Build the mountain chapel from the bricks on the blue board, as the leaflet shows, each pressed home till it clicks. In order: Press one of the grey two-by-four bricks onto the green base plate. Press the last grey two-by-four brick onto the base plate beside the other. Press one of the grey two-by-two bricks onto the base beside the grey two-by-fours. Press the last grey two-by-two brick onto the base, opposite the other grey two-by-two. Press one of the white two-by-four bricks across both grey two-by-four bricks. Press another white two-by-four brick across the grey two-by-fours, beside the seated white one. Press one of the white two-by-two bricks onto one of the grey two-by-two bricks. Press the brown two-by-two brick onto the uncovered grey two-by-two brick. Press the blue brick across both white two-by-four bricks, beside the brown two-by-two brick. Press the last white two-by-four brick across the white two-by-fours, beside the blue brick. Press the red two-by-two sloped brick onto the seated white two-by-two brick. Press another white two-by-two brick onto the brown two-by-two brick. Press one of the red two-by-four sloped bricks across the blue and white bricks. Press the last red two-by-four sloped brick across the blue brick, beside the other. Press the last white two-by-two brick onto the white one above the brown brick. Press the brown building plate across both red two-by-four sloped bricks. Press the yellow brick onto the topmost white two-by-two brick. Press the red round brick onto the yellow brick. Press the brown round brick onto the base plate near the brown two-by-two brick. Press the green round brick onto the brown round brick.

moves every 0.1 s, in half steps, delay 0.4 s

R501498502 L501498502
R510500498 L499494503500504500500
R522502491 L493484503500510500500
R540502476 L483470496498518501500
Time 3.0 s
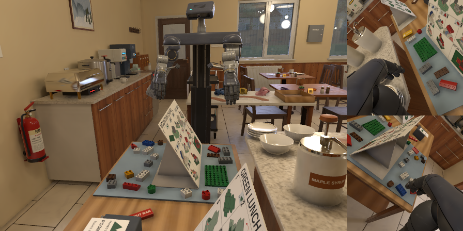C517 R484577604500600500489500401096t515488623i521606624m504606625r487607622l472604602e464583676 L570572544500600500511500599096t515512623i521394624m504394625r487393622l472396602e594578617

R561504457 L472456489498528501500
R573508444 L465450486500534500500
R577512443 L462448485500536500500
R577512445e506482416 L462446485500538500500
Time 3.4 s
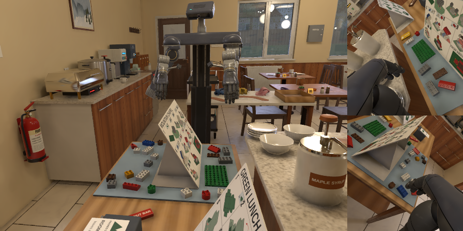C517 R489577601500600500489500401096t515488623i521606624m504606625r487607622l472604602e462583671 L568569543500600499518500598096t515512623i521394624m504394625r487393622l472396602e594576615

R578514447e512480420 L463444486501538502500
R577516445e523482425 L461446487501536502500
R577520445e529484431 L460448485500536500500
R575522445e532484438 L459448483498536501500
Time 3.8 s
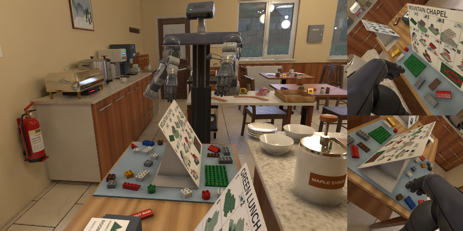C517 R503579590500600501489501401096t515488623i521606624m504606625r487607622l472604602e461580656 L560559540501600500541500591096t515512623i521394624m504394625r487393622l472396602e592569607

R572524447e536484443 L461450483499536503500
R564522454e533486453 L465456486499532503500
R554520462 L470462490500526500500
R539514472 L476472494500518500500
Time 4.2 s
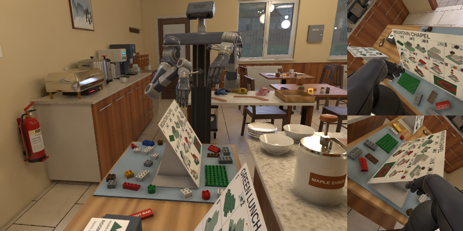C517 R520584577500600501489501401096t515488623i521606624m504606625r487607622l472604602e466576638 L551547536501600500565499576096t515512623i521394624m504394625r487393622l472396602e589557599

R524508484 L486482497498512501500
R512504493 L494490500498506501500
L499496503
hold
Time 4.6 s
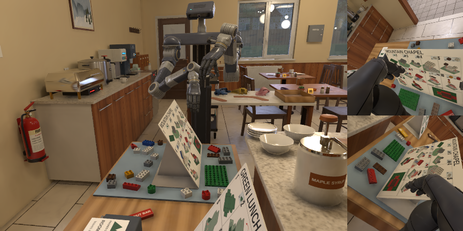C517 R533588567500600501489501401096t515488623i521606624m504606625r487607622l472604602e474573627 L544538532500600500581499559096t515512623i521394624m504394625r487393622l472396602e586545593

hold
hold
hold
R501498504
L501498504
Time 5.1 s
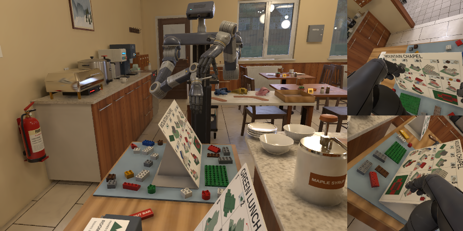C517 R536589565500600500489500401096t515488623i521606624m504606625r487607622l472604602e476572625 L542537532500600500583500556096t515512623i521394624m504394625r487393622l472396602e585542592

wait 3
B502502498
B507509493
L503500501 B514518487
B521527481
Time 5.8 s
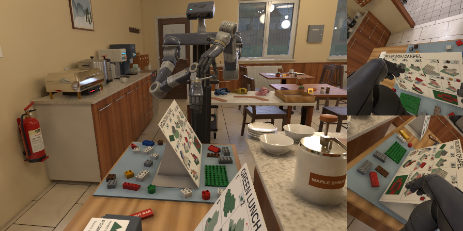C517 R536589566500600500489500401096t515488623i521606624m504606625r487607622l472604602e476572625 L542537532500600500583500556096t515512623i521394624m504394625r487393622l472396602e585542592

B528534476
B533540471
B537544467
B540547465
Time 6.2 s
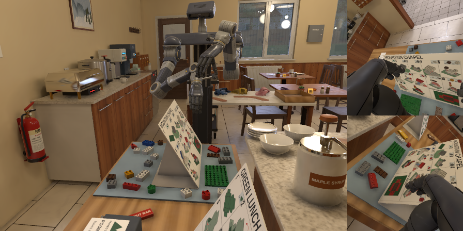C517 R536589563501600500487500401096t515488623i521606624m504606625r487607622l472604602e478572624 L541536530501600499584500554096t515512623i521394624m504394625r487393622l472396602e586542588

B541549464
B541549464
B540547464
B538544467
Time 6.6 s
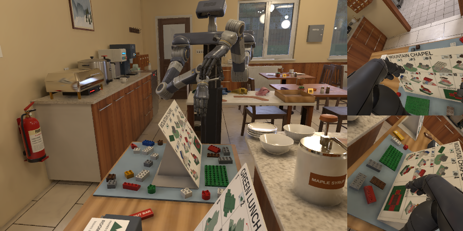C517 R541589548500600500479500402096t515488623i521606624m504606625r487607622l472604602e488572614 L544537514500600500588500547096t515512623i521394624m504394625r487393622l472396602e593542569

B534540470
B528534475
R498498507 B522527480
B515520486
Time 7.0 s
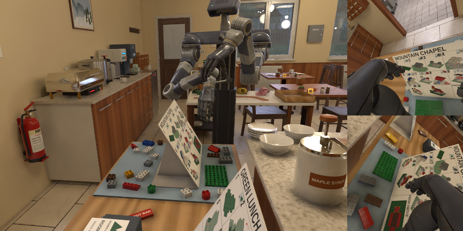C517 R545589530500600500468500405096t515488623i521606624m504606625r487607622l472604602e500572601 L544537495500600500593500537096t515512623i521394624m504394625r487393622l472396602e599542545

B508511492
hold
hold
hold
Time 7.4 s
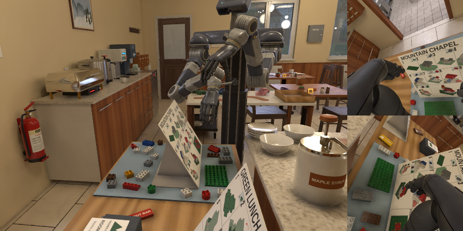C517 R547589516500600500460500408096t515488623i521606624m504606625r487607622l472604602e507572591 L543537481500600500596500529096t515512623i521394624m504394625r487393622l472396602e601542527

hold
hold
hold
hold
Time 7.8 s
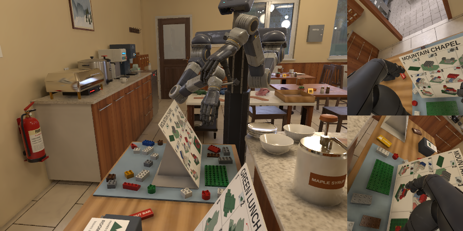C517 R547589514500600500459500409096t515488623i521606624m504606625r487607622l472604602e508572590 L543537480500600500596500528096t515512623i521394624m504394625r487393622l472396602e602542524

hold
hold
hold
R501502502 L501502502
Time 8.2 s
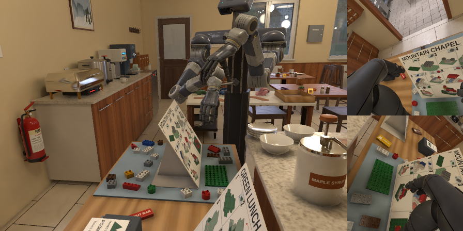C517 R547589514500600500459500409096t515488623i521606624m504606625r487607622l472604602e508572590 L543537480500600500596500528096t515512623i521394624m504394625r487393622l472396602e602542524

R501516502e500516500 L503516500e500514500
R501532502e499532498 L501532502e500532500
R501544502e500542500 L501544502e500542500
R500546500e501544502 L501546502e503544500
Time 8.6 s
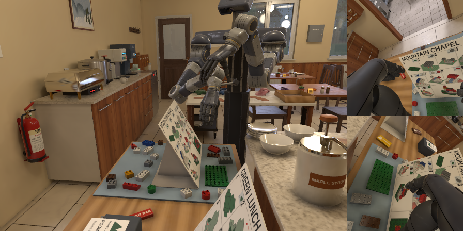C517 R546589514500600500459500409096t515488623i521606624m504606625r487607622l472604602e508572590 L542537480500600500596500528096t515512623i521394624m504394625r487393622l472396602e602542524

R501544502e501542502 L503542503e502542499
R503532503e499536496 L503532503e499534498
R503514503e498522494 L503514503e497518497
hold
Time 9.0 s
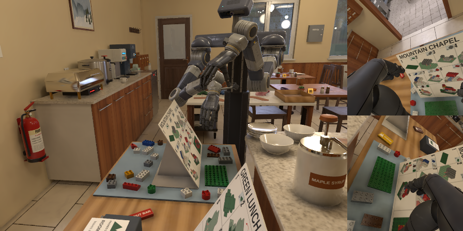C517 R547596514500600500459500409096t515488623i521606624m504606625r487607622l472604602e508578590 L542544480500600500596500528096t515512623i521394624m504394625r487393622l472396602e602548524

hold
hold
hold
hold
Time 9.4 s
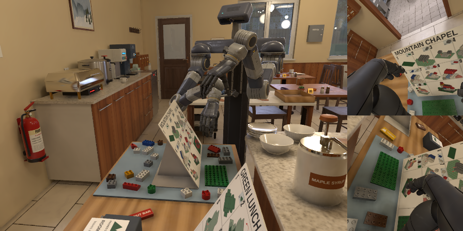C517 R547603514500600500459500409096t515488623i521606624m504606625r487607622l472604602e508586590 L543551480500600500596500528096t515512623i521394624m504394625r487393622l472396602e602556524

hold
Ri501500500m501500500r500484501l500495502
Ri502500500r500456492l502471507
Rm502500500r502438465l506442491
Ri502500500r503452448l507441463
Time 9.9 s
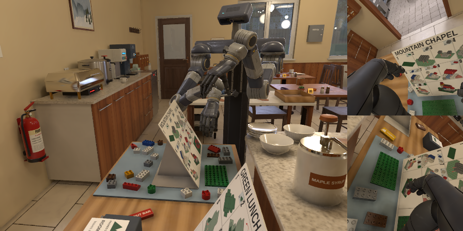C517 R547603514500600500459500409096t515488623i521606624m504606625r487607622l472604602e508586590 L543551480500600500596500528096t515512623i521394624m504394625r487393622l472396602e602556524

Rr502478457l505467455
Rl501493466
Rr500500495l500500489
Rt500502501i500496501m500498500r500501496l500500495
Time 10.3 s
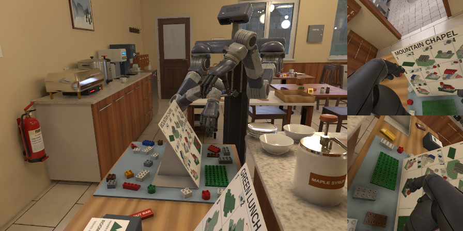C517 R547603514500600500459500409096t515488623i523605624m506606625r489543590l478546594e508586590 L543551480500600500596500528096t515512623i521394624m504394625r487393622l472396602e602556524

R508506494500496500500t500511501i500486501m500489500
R515518483500490500500t500511501i500486501m500488500
R526534469500480500500t500514501i500489500m500488500r500500499 L501500502
R536550455500470500500t500512500i500490500m500488500
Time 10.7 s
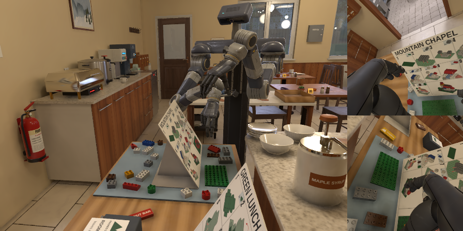C517 R547603514500600500459500409096t515488623i524605624m506606625r490540569l479538562e508586590 L543551480500600500596500528096t515512623i521394624m504394625r487393622l472396602e602556524

R542560450498466501500t500512500i500489500m500488500
R539562450497468500500t500512500i500489500m500488500
R533558461499472498500t500503500i500500499m500499500e506496488
R521552475499476498500t500512499i499496499m500495499r500500498l501500498e501498494
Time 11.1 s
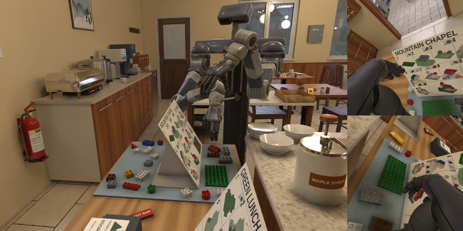C517 R551609509500600501470501405075t515502625i524590626m506593625r490540566l478539560e509586589 L543551480500600500596500528096t515512623i521394624m504394625r487393622l472396602e602556524

R511540488497482500500t500503500i500498500m500496500r501500500l501500500
R506526498497488500500r500500501
R501512502t500506499i500496500m500497500r500500501
Rt500499500i500499500m500499500
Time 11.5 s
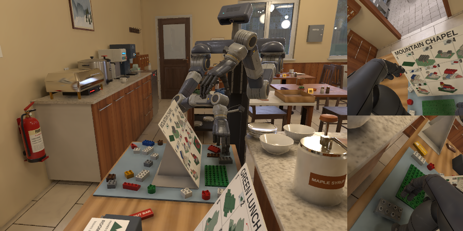C517 R558622499500600501492501400054t515513625i524581625m506582625r490540566l478539560e511585586 L543551480500600500596500528096t515512623i521394624m504394625r487393622l472396602e602556524

R501500502
hold
Ri500501500
R501508502
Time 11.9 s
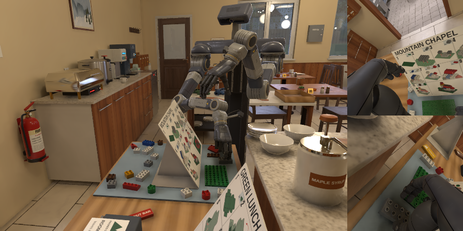C517 R559627498500600500500500400041t515520624i524576625m506577625r490540566l479539560e511586587 L543551480500600500596500528096t515512623i521394624m504394625r487393622l472396602e602556524

R501520502t500502500i500498500m500498500
R500524503t500505500
R500520503t500502500i500499500
R501512502t500509500i500492500m500491500
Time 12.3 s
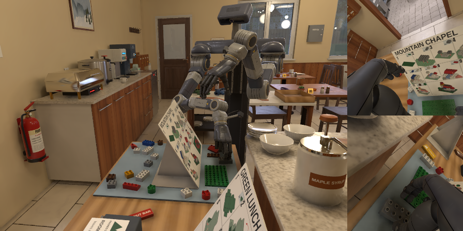C517 R559628498500600500500500400045t515517624i524577625m506577625r490540566l479539560e511586587 L543551480500600500596500528096t515512623i521394624m504394625r487393622l472396602e602556524

R501506502t500511500i500488500m500488500
R501502502t500511500i500488500m500488500
Rt500504499i500499499m500499499
Rt501517495i499494498m500494497r500500497l500501498
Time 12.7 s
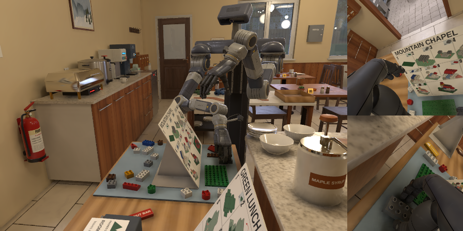C517 R559633498500600500500500400040t515520624i524575625m506575625r490540566l479539560e512588588 L543551480500600500596500528096t515512623i521394624m504394625r487393622l472396602e602556524

Rt503528489i498489496m500489494l500500497
Rt503531488i498485495m500486494r500500497
R501486502t503531488i498483495m499483493r500500497l501500498
R500470500r500500497l501501498
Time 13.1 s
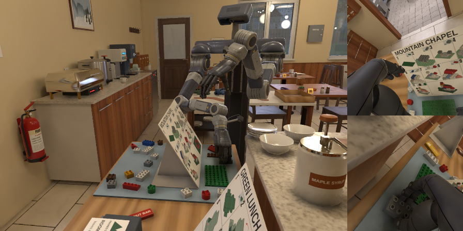C517 R559633498500600500499500400028t515525625i524568626m506568626r490540566l479539560e513588588 L543551480500600500596500528096t515512623i521394624m504394625r487393622l472396602e602556524

R492454483501502504500r500500497l501501498
R484448461500506510500r500500497l500500498
R480468437500508513500l500500498e511450437
R479500419500510513500m500484494r500501497l500500498e526450433
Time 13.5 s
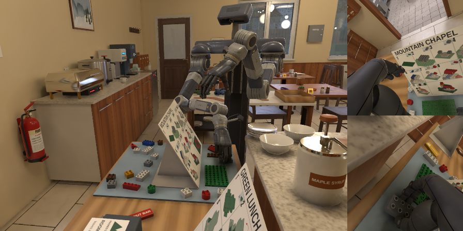C517 R559631498500600500499500400026t515527624i524568625m506568625r490540562l479539556e512588588 L543551480500600500596500528096t515512623i521394624m504394625r487393622l472396602e602556524

R474512410500510503500e533458442
R469512414498510491500l500501498e532464454
R460508435497508487500
R453508458496506488500t504531488r499501499
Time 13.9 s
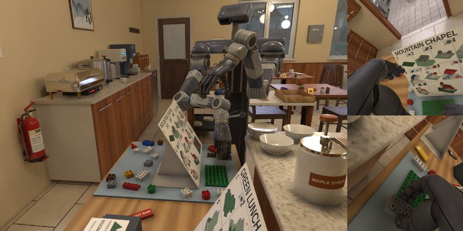C517 R555624487493600501495500400026t515527624i524568625m506568625r490540559l479540553e513581579 L543551480500600500596500528096t515512623i521394624m504394625r487393622l472396602e602556524

R460508479
R472506494499500498500
R488504502r500501499l500501500
R497502503
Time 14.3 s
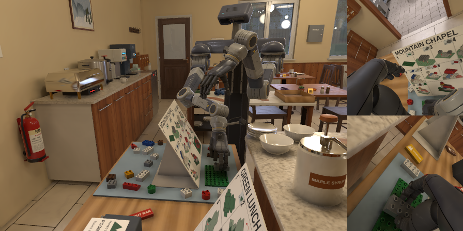C517 R548627470498600501488501401026t515527624i524568625m507568625r490541557l478541551e519572569 L543551480500600500596500528096t515512623i521394624m504394625r487393622l472396602e602556524

hold
hold
R501504504
R499508506500502500500
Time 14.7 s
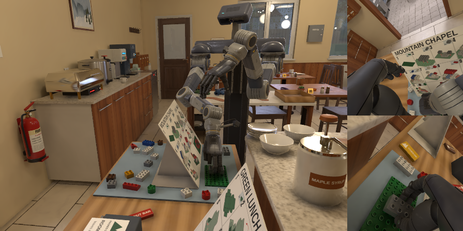C517 R543628468500600500488500401026t515527624i524568625m507568625r490542556l478541551e519572568 L543551480500600500596500528096t515512623i521394624m504394625r487393622l472396602e602556524

R499508506
R501504502
R501504502
R501502502
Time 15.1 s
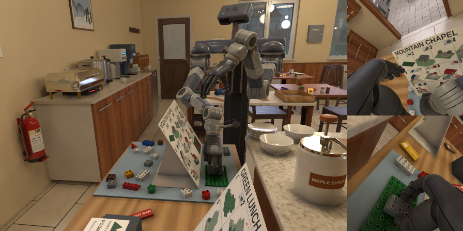C517 R543629468500600500487500401026t515527624i524568625m507568625r490542556l478542551e519572569 L543551480500600500596500528096t515512623i521394624m504394625r487393622l472396602e602556524

R500502503
R500504503
R500512503
R501522504
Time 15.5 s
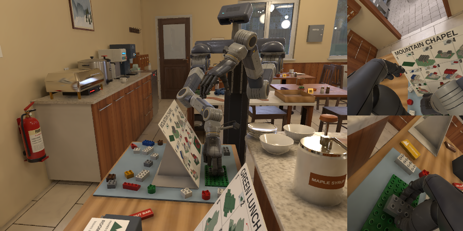C517 R543631468500600500487500401026t515527624i524568625m507568625r490542556l478542551e519573569 L543551480500600500596500528096t515512623i521394624m504394625r487393622l472396602e602556524

R501532504
R499540506
R498536504
R499534506
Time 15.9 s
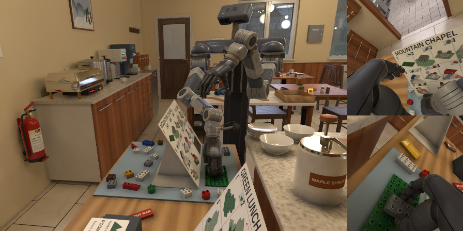C517 R543631468500600500487500401025t515527624i524567625m507567625r490542556l478542551e520573569 L543550480500600500596500528096t515512623i521394624m504394625r487393622l472396602e602556524

hold
hold
R499520506
R501508507t503525492i498489497m499489496
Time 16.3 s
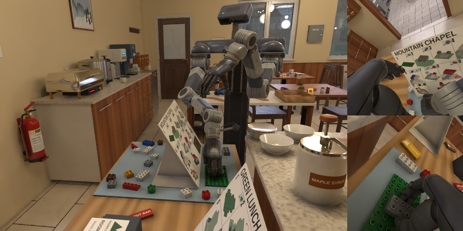C517 R543632468500600499487499401025t515526624i524566625m507566624r490542556l478542551e521573568 L543550481500600499596500528096t515512623i521394624m504394625r487393622l472396602e602556524

R499502506t501509498i499496499m500496499
R501502507t500499500i500501500m500501500
R501502507t500498500i500502500m500502500
R501498507t500497500i500503500m500503500
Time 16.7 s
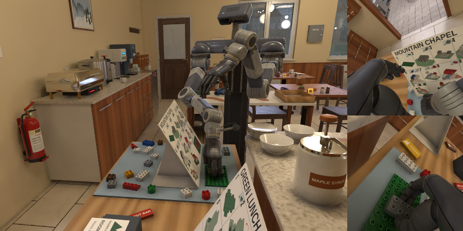C517 R543632468500600500487500401025t515526624i524566625m507566624r490542556l478542551e521573568 L543551480500600500596500528096t515512623i521394624m504394625r487393622l472396602e602556524

R501484504t500496500i500503500m500503500
R505470506t500495500i500505500m500505500r500498502l500499501
R529466526498500501500t500489500i500513500m500512500r500498506l501498505
R553472550497500505500t500482500i500520500m500520500r500500505l500499504e487516518
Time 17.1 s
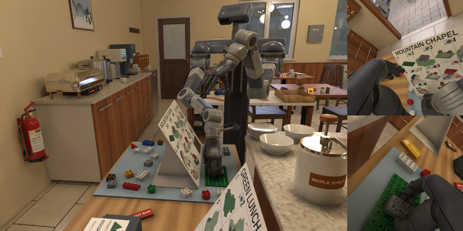C517 R543632468500600500487500401031t515523624i523569625m506569625r490542556l478542551e520573569 L543551480500600500596500528096t515512623i521394624m504394625r487393622l472396602e602556524

R559476570496500508500t500483500i500518500m500518500r500500503l501498504e484524528
R552476584496498508500r500500502l501498503e484530534
R543478591r500500502l501499503e483532539
R536480592500498503500r500500502e485532543
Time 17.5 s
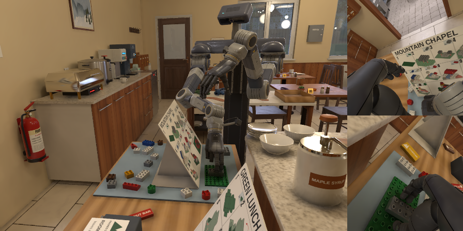C517 R547626472499600499487499401048t515515624i524578625m506578625r490540560l478540554e518574570 L543551480500600500596500528096t515512623i521394624m504394625r487393622l472396602e602556524

R531490593502496499500r500500502e489532547
R528502595505496496500r500500502l500500501e491536553
R525512595505496493500l500500501e495538558
R522522590505496493500r500499501e499540562
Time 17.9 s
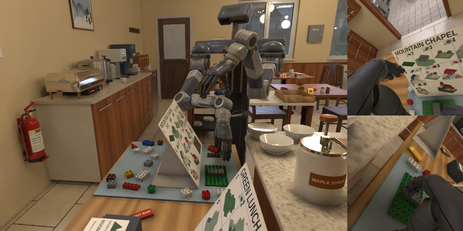C517 R557621490494600496488496401077t515501624i524593625m506592625r490541563l479539558e514581578 L543551480500600500596500528096t515512623i521394624m504394625r487393622l472396602e602556524

R517524579503498495500r500499501e502534560
R513522564505498496500e506526552
R508518542e506516536
R506512523
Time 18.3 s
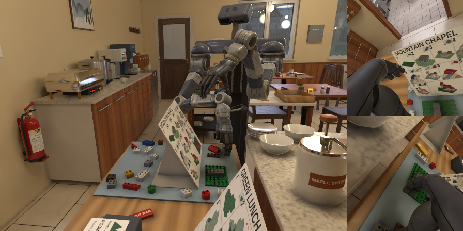C517 R563622511498600498491497400077t515501624i524593625m506593625r490541565l479539559e512589590 L543551480500600500596500528096t515512623i521394624m504394625r487393622l472396602e602556524

R504506512
hold
hold
hold
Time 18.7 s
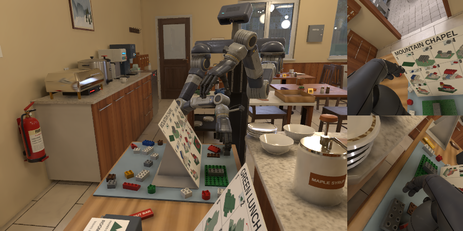C517 R566627522501600500492500400077t515501624i524593625m506593625r490540566l479539559e513595602 L543551480500600500596500528096t515512623i521394624m504394625r487393622l472396602e602556524

R498512501
R497524500498498501500t500501500i500499500m500499500
R500526500t500507501i500496501m500497501
R501520502t500504500i500496500m500496500
R501512502t500511500i500488500m500489500
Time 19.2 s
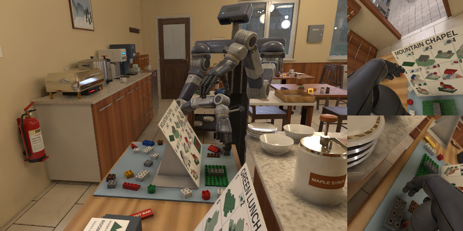C517 R566627523500600500492500400077t515501624i524593625m506593625r490540566l479539559e514596603 L543551480500600500596500528096t515512623i521394624m504394625r487393622l472396602e602556524

R501506502t500510500m500488500
Rt500510500i500490500m500489500
Rt501511500i500496500m500497500r500500499l500500499
Rt502524497i499491499m499492498r500500497l501500498
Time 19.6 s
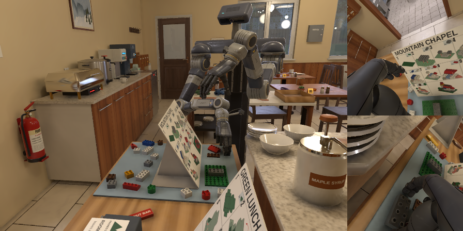C517 R566632523500600499493499400070t515505625i524590626m506590625r490540566l479539559e514597606 L543551480500600500596500528096t515512623i521394624m504394625r487393622l472396602e602556524

Rt503534494i499486499m499487497l501500497
R500498503r500500497 L503498500
R501482502t503535493i499481498m500483496r500500497l501500497 L512496490
R500462500r500500497 L527496476498496501500
R487434497499500498500r500500497l500500498e480482472 L549494458498484504500
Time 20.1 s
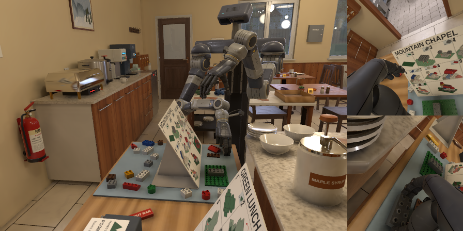C517 R566633523500600499493499400059t515509625i524583625m506583626r490540565l479539558e514597606 L543551480500600500596500528096t515512623i521394624m504394625r487393622l472396602e602556524

R475412494496500498500r500500497l500500498e471476470 L568494445497474505500
R457406488493504498500 L580492440496470508500
R443412484492508496500r500501498l500501498 L586492444496468508500
R435418483491510495500 L589490451496468508500
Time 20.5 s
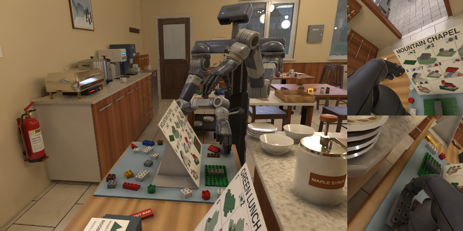C517 R566629523500600499493499400058t515510625i524583626m507583625r490540561l479539555e514596605 L545550477500600499596500529096t515512623i521394624m504394625r487393622l472396602e603555523

R431420481491514495500 L591488457498468507500
R427424479491516495500r499501499l500501499e467472491 L594486460499468506500
R424426479492516493500 L594484463499468506500
R422428480492516493500 L594482463501468504500
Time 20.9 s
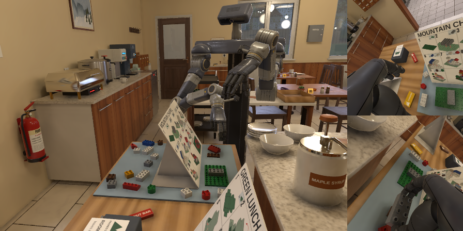C517 R557610520502600495490495401058t515510625i524583626m507583625r490540558l479539553e508592601 L562549464495600496587506549096t515512623i521394624m504394625r487393622l472396602e611558519

R422430483493516495500r500502499l500501499 L594480463504470502500
R421430484496516495500 L592476464504468499500
R421428484497516497500e465456482 L592474464503468497500
R419430488499516498500e465452485 L591474463505468496500
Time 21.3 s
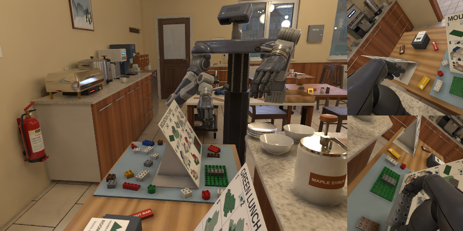C517 R541593515506599487478489403058t515510625i524583626m507583625r490541557l478541551e501586599 L582546454490599493572511569096t515512623i521394624m504394625r487393622l472396602e620560517

R418432494500516497500e469454487 L590474466506468495500
R414438502503516497500e470454491 L592474467506468495500
R409444509504516499500e469456497 L593474469505468493500
R407458518506516501500e471464508 L592478474504470492500
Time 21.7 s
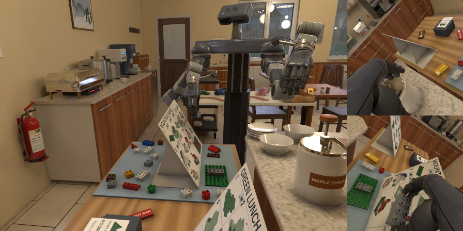C517 R521575510508598483465487407058t515510625i524583626m507583625r490543556l478542551e493576595 L605541445492600495550509586096t515512623i521394624m504394625r487393622l472396602e630553512

R402474528507516502500 L592482480505470493500
R399490530510516502500 L580486487502474496500
R399502530511516504500 L565492494500480497500
R399510528511516504500 L544498498500486497500
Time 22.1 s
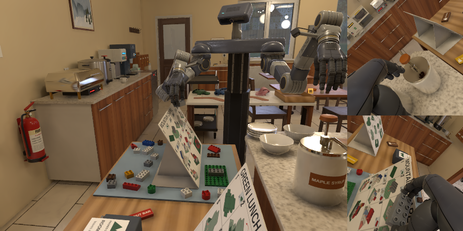C517 R504563510507598484455489412058t515510625i524583626m507583625r490543556l478542551e487569595 L623536438496600498531503595096t515512623i521394624m504394625r487393622l472396602e636546510

R396516524511516504500e483486524 L527500499499492498500
R398520520509516505500e485484523 L511500501500496500500
R403522517508514504500e489486514 L503498503500498500500
R418520513505512503500e492490509
